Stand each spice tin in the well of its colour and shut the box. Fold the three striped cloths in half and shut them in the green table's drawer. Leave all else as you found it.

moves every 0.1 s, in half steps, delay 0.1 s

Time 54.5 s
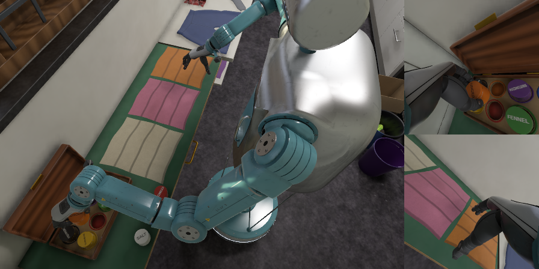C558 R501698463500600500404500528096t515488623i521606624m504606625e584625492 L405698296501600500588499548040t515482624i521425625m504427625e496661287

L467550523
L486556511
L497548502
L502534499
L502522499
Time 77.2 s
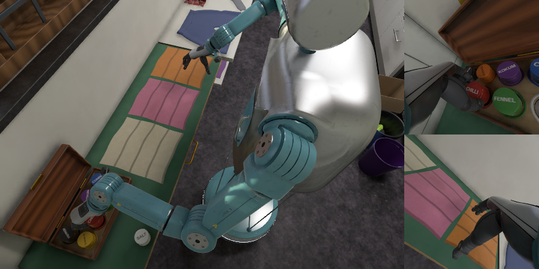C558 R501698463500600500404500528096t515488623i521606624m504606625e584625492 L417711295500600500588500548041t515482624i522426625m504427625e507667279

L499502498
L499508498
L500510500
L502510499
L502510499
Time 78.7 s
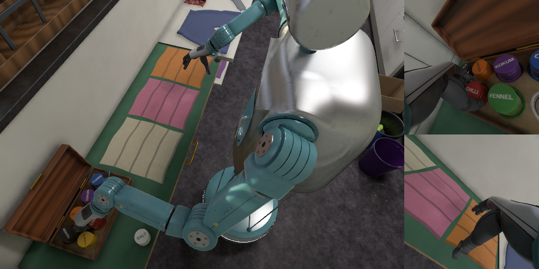C558 R502698463500600500404500528096t515488623i521606624m504606625e584625492 L417717294500600500588500548041t515483624i522426625m504427625e507667281

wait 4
Lt501487498i499509498m501504499
Lt500495500i500503500m500502500
Lt500501500i500499500m500499500
Lt500501500i500499500
Lt500501500i500498500m500498500
Lt500502500i500498500m500498500
Lt500505500i500494500m500494500
Lt500508500i500491500m500490500
Lt500506500
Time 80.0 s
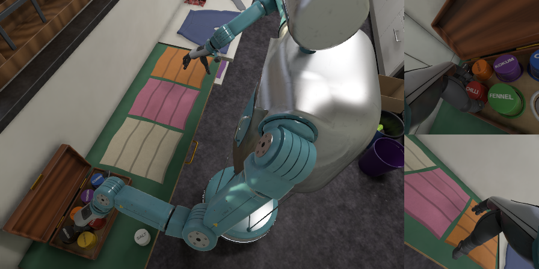C558 R501698463500600500404500528096t515488623i521606624m504606625e584625492 L417717294500600500588500548049t515487624i522422625m504423625e508667281

Lt500503500
Li499499500
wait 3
L500498500
hold
L500498500
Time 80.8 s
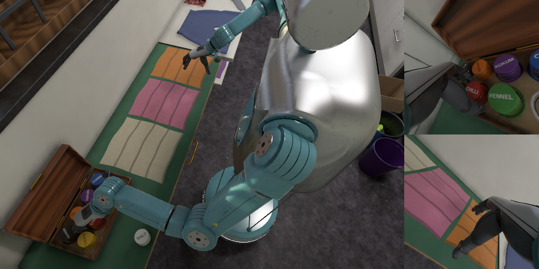C558 R501698463500600500404500528096t515488623i521606624m504606625e584625492 L417717294500600500588500548062t515492624i521415626m504415625e508667281

L500496500
L500492500
L500488500
L500480500
L500462500
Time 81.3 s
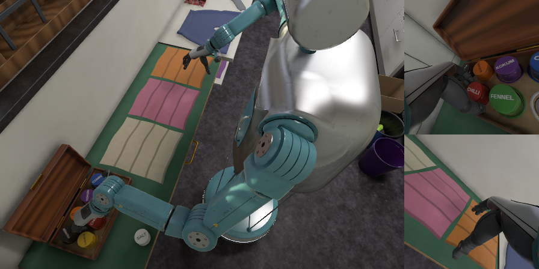C558 R501698463500600500404500528096t515488623i521606624m504606625e584625492 L417715294500600500588500548062t515492624i521415626m504415625e507667280

L504444499
L525444493
L551456484
L571474478
L582490476
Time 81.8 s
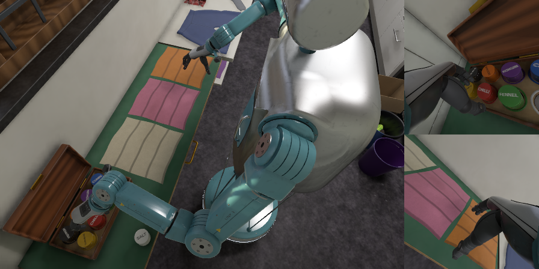C558 R501698463500600500404500528096t515488623i521606624m504606625e584625492 L424702292499600500588501548062t515492624i521415626m504415625e514668273

L586500475
L585502473
L585502473e573494454
L583504474e575490456
L577518476
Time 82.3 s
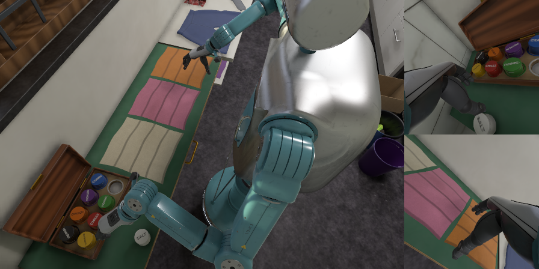C558 R501698463500600500404500528096t515488623i521606624m504606625e584625492 L447702285499600500588501548062t515492624i521415626m504415625e534668261

L566536480
L539552488
L515560496
L503554500
L500544500
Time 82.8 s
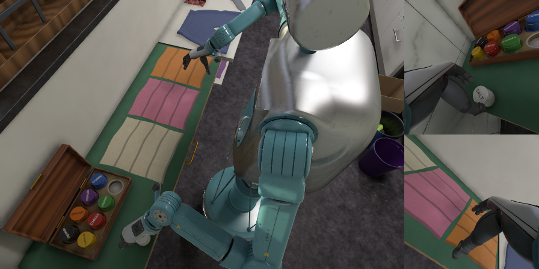C558 R501698463500600500404500528096t515488623i521606624m504606625e584625492 L458713282500600500588500548062t515492624i521415626m504415625e546668260

L500528500
L500518500
hold
hold
L500500500
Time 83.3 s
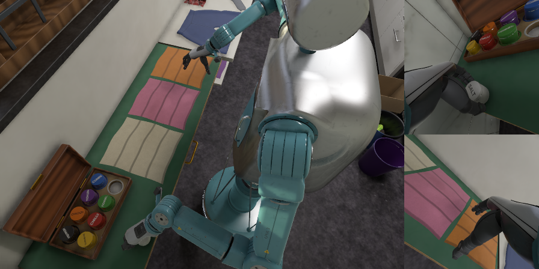C558 R501698463500600500404500528096t515488623i521606624m504606625e584625492 L458719282500600500588500548062t515492624i521415626m504415625e546669261

hold
Lt500498500i500502500m501502500
Lt500495500i500505500m501505500
Lt500495500
Lt500495500i500505500m500505500
Lt500496500i500505500m500505500
Lt500496500i500505500m500505500
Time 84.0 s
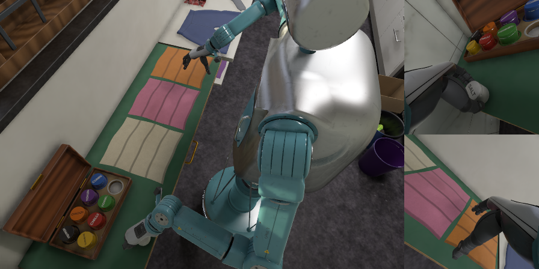C558 R501698463500600500404500528096t515488623i521606624m504606625e584625492 L458719282500600500588500548049t515486624i521422626m504422625e546669261

Lt500496500i500505500m500505500
Lt500496500i500505500m500505500
Lt500501500i500501500m500501500
Lt500495499i500503499
Lt501488498i500507498m500502499
Lt501483497i500510498m500504499
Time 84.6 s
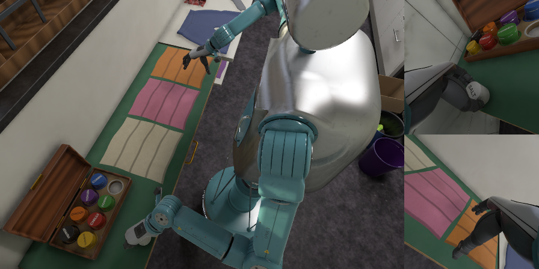C558 R501698463500600500404500528096t515488623i521606624m504606625e584625492 L458719282500600500588500548042t515483624i521426625m504426625e546669261

Lm500505499
Lt501484498i500511499m500506499
hold
Li499511498
hold
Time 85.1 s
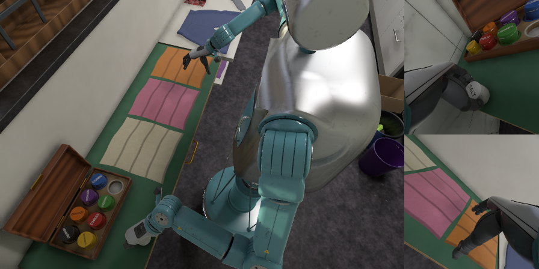C558 R501698463500600500404500528096t515488623i521606624m504606625e584625492 L458719282500600500588500548041t515482624i522426626m504426625e546669261

hold
L500492500
L500480500
L500458500e492490486
L500440500e487486482
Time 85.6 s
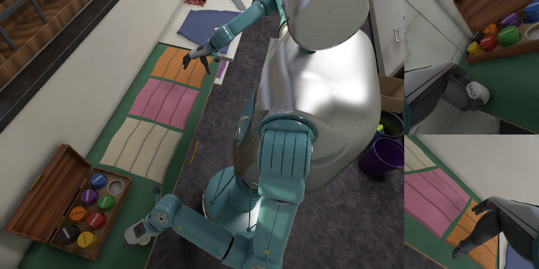C558 R501698463500600500404500528096t515488623i521606624m504606625e584625492 L458714282500600500588500548041t515483625i521426625m504427625e546668260

L495424504e476488485
L490418513499498498500e465494494
L475438534e445504514
L458466557e429516536
L447488573
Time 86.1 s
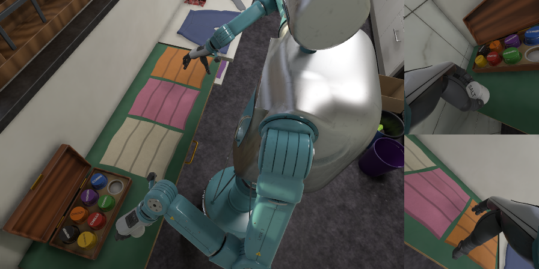C558 R501698463500600500404500528096t515488623i521606624m504606625e584624492 L454698287500600500587500549041t515483625i521426625m504427625e538667259

L444496575
L446498574
L446498574
L445498577
L445498577
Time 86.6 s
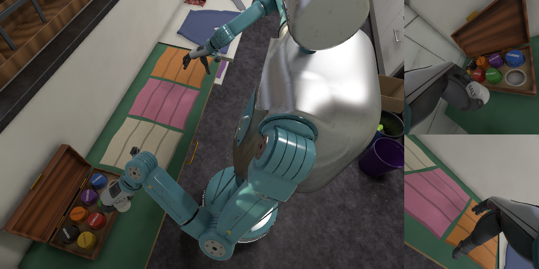C558 R501698463500600500404500528096t515488623i521606624m504606625e584625492 L438697309501600499587500549041t515483625i521426625m504427625e516671279

L446500574
L449504571
L459524556
L472548536
L488554517
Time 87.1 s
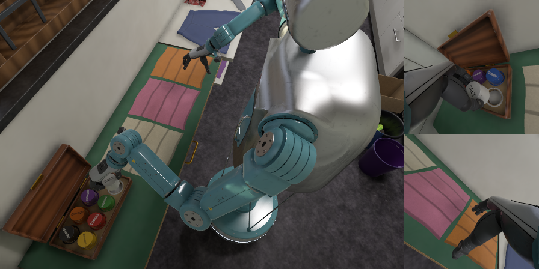C558 R501698463500600500404500528096t515488623i521606624m504606625e584625492 L426703325501600499587500549041t515483625i521426625m504427625e505670295

L498548504
L502536499
L500522500
L500510500
hold
